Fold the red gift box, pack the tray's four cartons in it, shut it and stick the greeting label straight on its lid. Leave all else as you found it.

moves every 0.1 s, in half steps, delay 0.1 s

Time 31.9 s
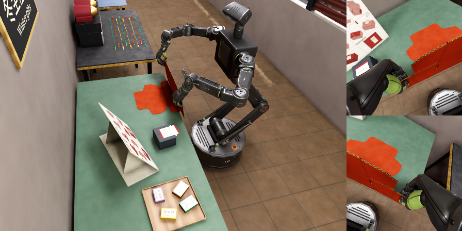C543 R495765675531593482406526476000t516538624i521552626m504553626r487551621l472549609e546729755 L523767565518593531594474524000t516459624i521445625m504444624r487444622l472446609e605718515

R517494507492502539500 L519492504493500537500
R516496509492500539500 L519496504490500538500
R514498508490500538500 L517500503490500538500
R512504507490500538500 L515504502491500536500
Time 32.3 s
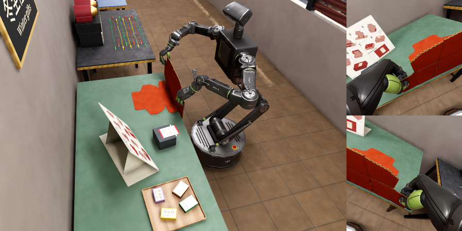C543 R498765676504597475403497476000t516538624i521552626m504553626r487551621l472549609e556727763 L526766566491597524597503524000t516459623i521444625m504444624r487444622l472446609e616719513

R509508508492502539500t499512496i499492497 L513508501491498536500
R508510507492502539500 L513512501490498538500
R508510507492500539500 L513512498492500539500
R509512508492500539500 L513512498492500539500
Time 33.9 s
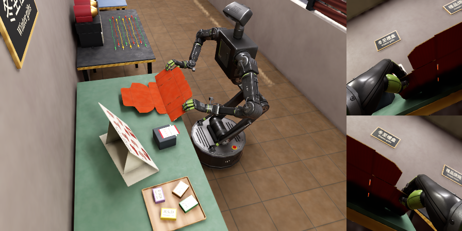C543 R502782677421540454460409489000t516539624i521553626m504552625r487550621l472550609e575749764 L530783567408540504540591510000t516458624i521444626m504444624r487445621l472447609e623744519

R503564502490500538500t499508497i499493497r500498499 L500566500491500536500t498494498i500506498m500501500r500501500l500501500
R504564500490500538500t500503499i500498499r500499500 L500564500491500536500t499498499i500502499l500501500
R503560499491500536500t500499500i500502500m500501500r500501500l500502500 L500560500492498535500t500501500i500498500m500499500r500499500l500499500
R504538497494500522500t500498500i500504500m500504500r500503500l500504500 L500536500494498522500t500502500i500496500m500496500r500497500l500498500
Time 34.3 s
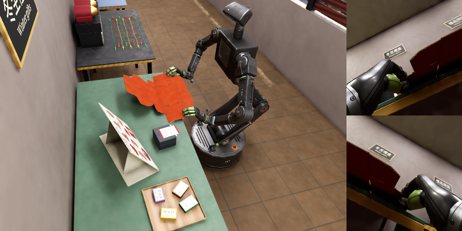C543 R502796677413510452490400498000t516538624i521553626m504552625r487550622l473549609e575769747 L531797567400509502510600502000t516460624i522444626m504444624r487445622l472446609e615765533

Rt500496500i500505500m500506500r500503499l500505500 L500512500t500504500i500494500m500494500r500496500l500496500
Rt500489500i500512500m500512500r500514500l500517500 L501500498500500500500t500511500i500491500m500491501r500490499l500486500
R499498502501500498500t500492500i500510500r500512500 Li500494500m500495501l501489500
R499500502t500496500m500506500r500509501l500510500 Lt499507500r500495500l501492500
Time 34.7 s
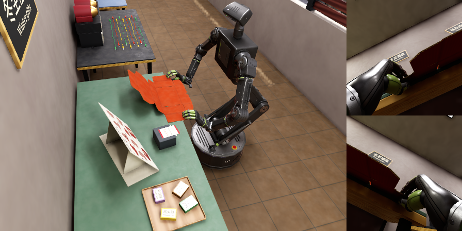C543 R502799677413503452497400499017t515530625i521562626m504562625r487560621l473562610e574771745 L531801567400503502503600501016t516467624i522436625m504436625r487437621l472436610e614767536

R500500500i500502500l500503500
hold
Lm500499500
L500498500
hold
L498498499i499500500
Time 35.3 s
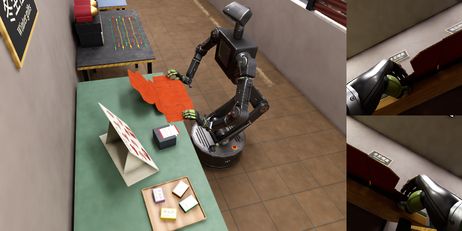C543 R502799677413504452496400499023t515528625i521566626m504566625r487565622l473568609e574771745 L531801567400503501503600501022t515471624i522435626m504434625r487434622l473432610e614767535

R498500499 L496498500
hold
L500500500
hold
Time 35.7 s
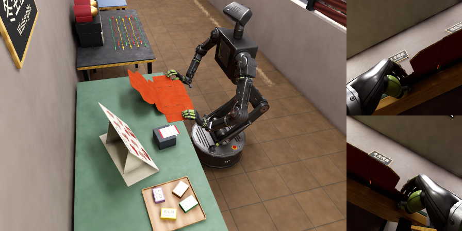C543 R502800677413504452496400499023t515528625i521566626m504566625r487565622l473568609e574771745 L530801567400503501503600501022t515472624i521435626m504434625r487434622l473432610e614767536

hold
R522498489501498498500 L516498520501502498500
R543498481501494498500 L529500542501504498500
R555500476499494497500 L536500550502506497500
R555500476499494497500 L536498550502506497500e505502503
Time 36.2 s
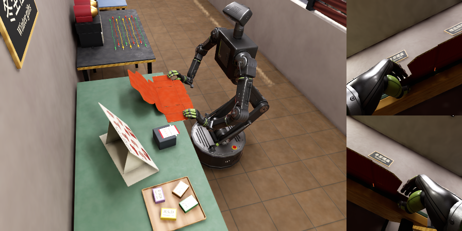C543 R508800674414505449495400498023t515528625i521566626m504566625r487565622l473568609e577771746 L534801572400504503504600501022t515472624i521435626m504434625r487434622l473432610e616767536

R555500476500494496500 L536498550501506498500
R552500477502494497500 L534500549501506498500
R553500475502494497500 L534502549500506496500
R548500476499494497500 L531500547500506496500
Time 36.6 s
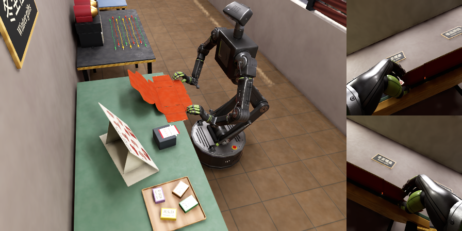C543 R520800669416507446493400498023t515528625i521566626m504566625r487565622l473568609e581771747 L542801583401507507507600502022t515472624i521435626m504434625r487434622l473432610e617768537

R529500484 L520500530501504498500
R510498494500498500500
hold
L498498499
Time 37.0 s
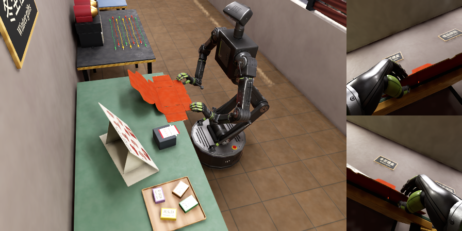C543 R525800666417508444492400498023t515528625i521566626m504566625r487565622l473568609e582771747 L545801589401508510508600502022t515472624i521435626m504434625r487434622l473432610e618769538

hold
hold
Rt500506500i500494500m500495500r500494500l500495500 Lt500495500i500505500m500505500r500505500l500505500
hold
Rt499506500i500494500m500495500r500494499l500495500 Li500506500m500505500r500505500l500506500
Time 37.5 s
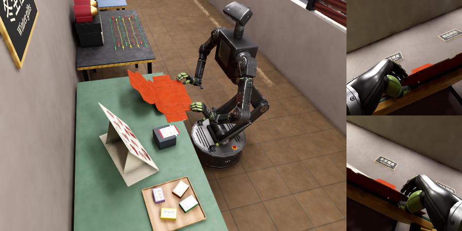C543 R525800666418508444492400498020t516530625i521564626m504564625r487564622l473566609e582771747 L545801589401508510508600502020t515470624i521436626m504436625r487436622l473433610e618769538

Rt499505500i500494500m500495500r500494499l500495500 Lt500496500i500506500m500505500r500505500l500506500
Rt500505500i500494500m500495500r500494500l500494500 Lt500496500i500506500m500505500r500505500l500506500
Rt500505500i500493500m500495500l500494500 Lt500496500i500506500m500505500r500505500l500506500
Rt500505500i500494500m500494500r501495500l500494500 Lt500496500i500501499m500505500r500505500l500506500
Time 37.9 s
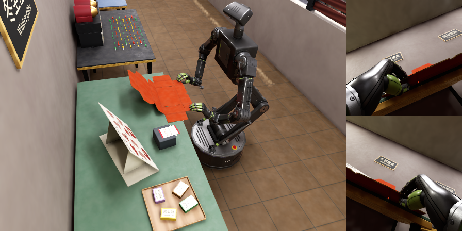C543 R525800666418508444492400498005t515537625i521556626m504557626r487555622l472559609e582771747 L545801588401508510508600502007t515465624i521443626m504443625r487443622l473441610e618769538

Rt500501500i499497499m500497500r501495500l500495500 Lt500496500m500505500r500505500
Rt501506498i499496498m500500499r500495500l500495500 Lt500496500m500504500
Rt501512496i499496498m500500499r500499499 Lt500497499i500503500m500501499r500505500l500503499
Rt502516494i500496498m500499499r500499499 Lt501493497i500505499m501502498
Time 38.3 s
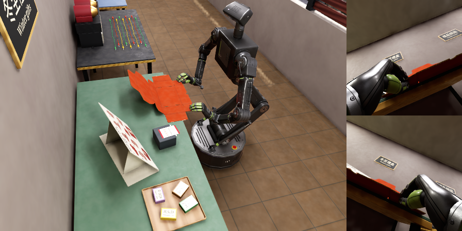C543 R525800666418508444492400498000t515537625i521551626m504553625r487550622l472551610e582771747 L545801588401508510508600502001t515462625i521444625m504447626r487448622l472447610e618769538

R500500500i500496498 Lt501489496i500507498m501503498r501503499l500502500
Rt501513495i500496498 Lt501488496
Ri500496498 Lr501503499
Ri500496498 Lr500502499
